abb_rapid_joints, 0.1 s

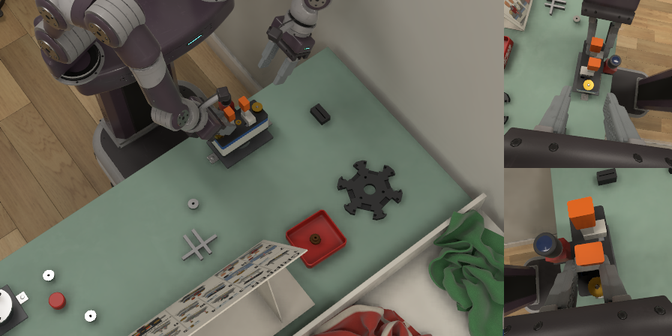R joints -17 17 37 113 85 33 24, 335 20 118, -1 56 -83, 100 2 0, 32. L joints 17 3 25 118 42 51 42, 345 154 231, 3 -54 -84, -100 -2 -2, 46. Torso joints 677. Base. Camera 1169 -433 1833, -37 23 -90, 58 81 -3
T_ROB_R: MoveAbsJ [-16.8,17.1,36.6,113.1,85.4,33.0,24.2], vmax, fine, tool0;
T_ROB_R: g_MoveTo 32.3;
T_ROB_L: MoveAbsJ [16.8,2.8,24.6,118.4,41.9,51.2,42.3], vmax, fine, tool0;
T_ROB_L: g_MoveTo 46.1;
Set_torso [677.0];
Set_base [0.0,0.0,0.0];

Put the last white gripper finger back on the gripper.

T_ROB_R: MoveAbsJ [-17.0,17.3,37.0,112.7,86.0,32.6,23.7], vmax, fine, tool0;
T_ROB_R: g_MoveTo 0.0;
T_ROB_L: MoveAbsJ [16.7,2.9,24.5,118.3,41.7,51.4,42.6], vmax, fine, tool0;
Set_torso [676.0];
Set_base [0.0,0.1,0.0];
